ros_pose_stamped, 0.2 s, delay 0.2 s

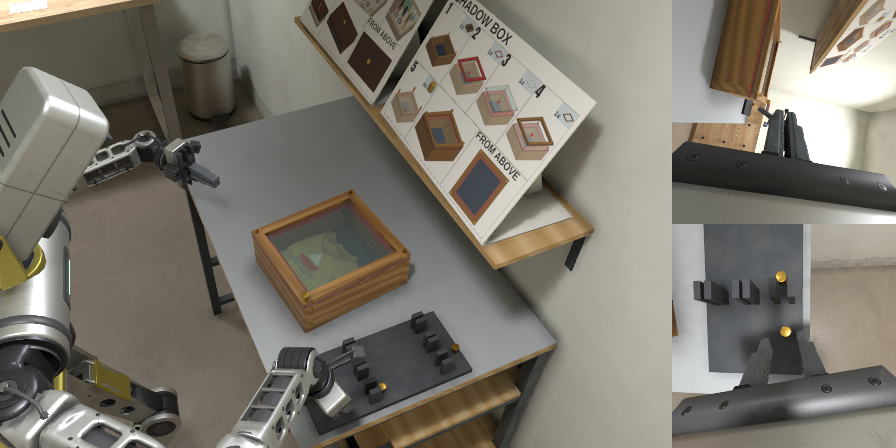R 520 -186 865, 38 13 -91, 33 -94 0, 33. L 382 371 964, 64 -77 -4, 2 -3 100, 4. Base. Camera 341 -751 1945, 20 67 -72, 96 -28 0
right_pose: {position: {x: 0.5199, y: -0.1863, z: 0.8652}, orientation: {x: -0.964, y: -0.165, z: -0.205, w: 0.035}}
right_gripper: {position: 0.0331}
left_pose: {position: {x: 0.3817, y: 0.3712, z: 0.9644}, orientation: {x: 0.676, y: 0.247, z: 0.237, w: 0.653}}
left_gripper: {position: 0.0038}
base: {forward: 0.0000, left: 0.0000, turn_left: 0.000}

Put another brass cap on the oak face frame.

right_pose: {position: {x: 0.5200, y: -0.1883, z: 0.8644}, orientation: {x: -0.964, y: -0.165, z: -0.206, w: 0.035}}
left_pose: {position: {x: 0.3814, y: 0.3711, z: 0.9646}, orientation: {x: 0.676, y: 0.247, z: 0.237, w: 0.653}}
left_gripper: {position: 0.0069}
base: {forward: 0.0001, left: 0.0000, turn_left: 0.000}
